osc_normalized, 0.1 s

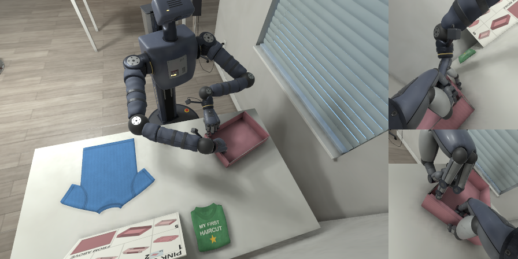R 590 -47 804, 0 0 -100, -8 100 0, 5, tips 15 38 123, 21 58 125, 4 59 125, -13 58 121, -27 55 109. L 512 -40 856, 39 -15 -91, -86 30 -42, 0, tips 21 -44 80, 17 -49 125, 6 -43 75, -10 -40 66, -22 -38 60. Base. Camera 856 -404 1677, -42 32 -85, 54 84 5

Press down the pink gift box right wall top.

[-0.002, -0.001, 0.006, 0.000, 0.000, 0.000, 1.00, 0.004, 0.019, -0.009, -0.001, -0.013, -0.006, 0.000, -0.007, -0.001, 0.000, 0.000, 0.000, 0.000, 0.000, 0.000, 0.000, 0.002, 0.029, 0.000, 0.000, 0.000, 1.00, 0.000, 0.000, 0.000, 0.000, 0.000, 0.000, 0.000, 0.000, 0.000, 0.000, 0.000, 0.000, 0.000, 0.000, 0.000, 0.000, 0.000, 0.000]
